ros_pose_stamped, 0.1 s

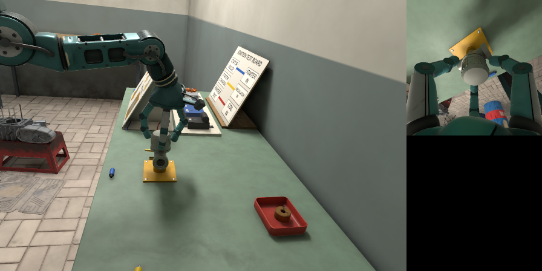R 546 90 905, -10 -4 -99, -91 -41 11, 66, tips 0 -41 153, 36 21 152, -35 20 152. Base. Camera 465 -606 1234, 25 88 -41, 97 -23 10
pose: {position: {x: 0.5465, y: 0.0901, z: 0.9052}, orientation: {x: 0.839, y: -0.542, z: -0.031, w: 0.043}}
gripper: {position: 0.0656}
thumb: {thumb_x: 0.0000, thumb_y: -0.0413, thumb_z: 0.1526}
index: {index_x: 0.0356, index_y: 0.0205, index_z: 0.1519}
middle: {middle_x: -0.0354, middle_y: 0.0204, middle_z: 0.1520}
base: {forward: 0.0000, left: 0.0000, turn_left: 0.000}

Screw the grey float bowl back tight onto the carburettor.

pose: {position: {x: 0.5456, y: 0.0897, z: 0.9051}, orientation: {x: 0.895, y: -0.444, z: -0.026, w: 0.046}}
gripper: {position: 0.0653}
thumb: {thumb_x: 0.0000, thumb_y: -0.0406, thumb_z: 0.1529}
index: {index_x: 0.0355, index_y: 0.0204, index_z: 0.1520}
middle: {middle_x: -0.0350, middle_y: 0.0200, middle_z: 0.1519}
